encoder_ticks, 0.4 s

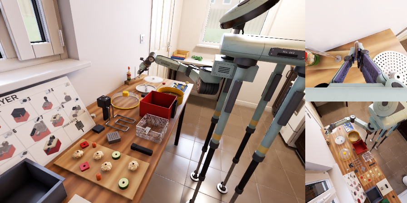R joints 73 85 -77 85 60 -67 -145, 871 -364 84, 62 -25 -74, -38 -93 0, 4. Torso joints 618. Base. Camera 248 925 546, 29 -83 -48, -93 -37 7
2874,3012,1175,3010,2731,1283,399,4,618,0,0,2048

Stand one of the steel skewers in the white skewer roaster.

2865,3012,1177,2987,2735,1290,385,0,618,0,0,2048
